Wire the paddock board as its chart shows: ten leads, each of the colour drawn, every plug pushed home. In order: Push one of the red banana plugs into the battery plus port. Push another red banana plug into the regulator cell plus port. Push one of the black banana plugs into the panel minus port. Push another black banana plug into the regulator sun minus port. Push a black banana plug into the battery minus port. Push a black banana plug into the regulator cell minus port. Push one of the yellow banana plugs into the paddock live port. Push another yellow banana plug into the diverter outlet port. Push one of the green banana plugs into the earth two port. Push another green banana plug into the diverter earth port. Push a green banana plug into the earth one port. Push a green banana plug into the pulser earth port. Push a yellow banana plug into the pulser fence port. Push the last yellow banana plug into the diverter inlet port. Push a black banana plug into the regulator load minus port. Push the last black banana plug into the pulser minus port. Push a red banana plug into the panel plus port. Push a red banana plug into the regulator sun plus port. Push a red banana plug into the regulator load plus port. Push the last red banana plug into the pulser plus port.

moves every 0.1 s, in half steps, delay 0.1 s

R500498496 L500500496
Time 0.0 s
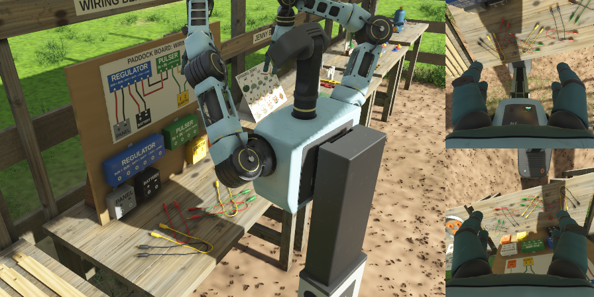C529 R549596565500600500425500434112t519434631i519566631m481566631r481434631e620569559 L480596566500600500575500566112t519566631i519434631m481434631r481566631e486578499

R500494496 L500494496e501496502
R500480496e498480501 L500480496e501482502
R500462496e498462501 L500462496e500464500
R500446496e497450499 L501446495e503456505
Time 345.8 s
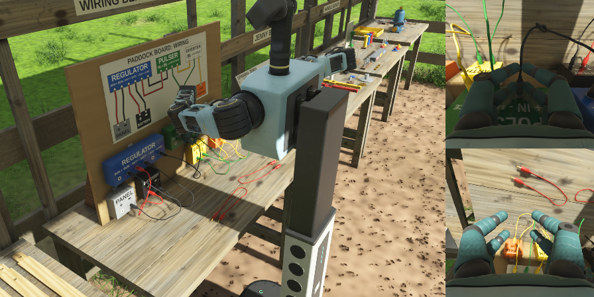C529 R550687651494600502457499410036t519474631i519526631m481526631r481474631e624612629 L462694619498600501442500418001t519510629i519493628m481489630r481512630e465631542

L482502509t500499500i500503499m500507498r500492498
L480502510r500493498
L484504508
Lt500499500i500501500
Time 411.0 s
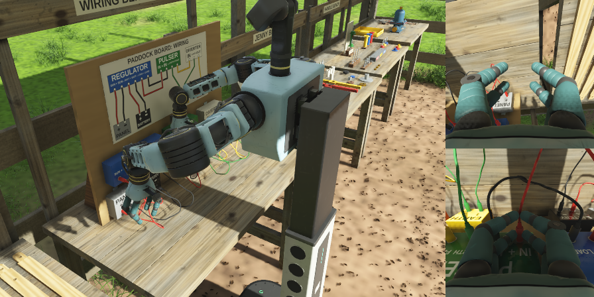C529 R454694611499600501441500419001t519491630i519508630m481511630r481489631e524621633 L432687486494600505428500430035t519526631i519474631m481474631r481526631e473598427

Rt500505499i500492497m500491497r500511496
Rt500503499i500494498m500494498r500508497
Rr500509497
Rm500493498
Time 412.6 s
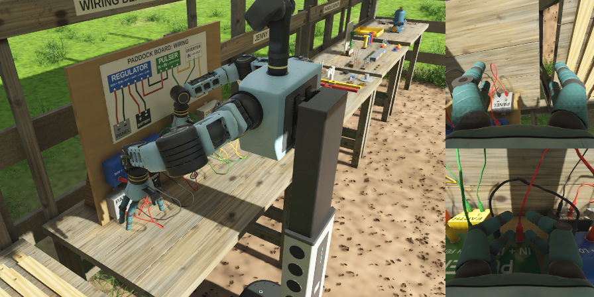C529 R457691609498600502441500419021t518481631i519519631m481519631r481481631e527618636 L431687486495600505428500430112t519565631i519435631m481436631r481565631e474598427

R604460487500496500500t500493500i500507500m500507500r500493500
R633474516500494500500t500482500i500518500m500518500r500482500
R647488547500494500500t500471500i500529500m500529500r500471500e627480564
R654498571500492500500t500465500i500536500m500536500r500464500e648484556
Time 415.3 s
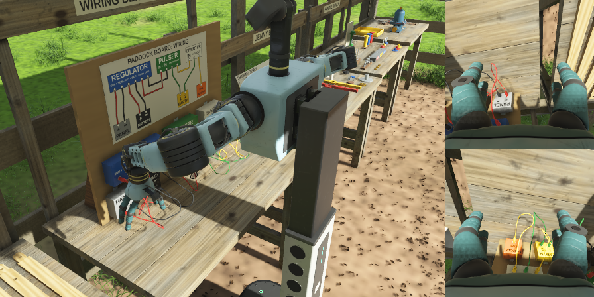C529 R550687651493600503457500410112t518434631i519566631m481566631r481434631e624611628 L432687487495600505428500430112t519566631i519434631m481435631r481566631e473599427

done
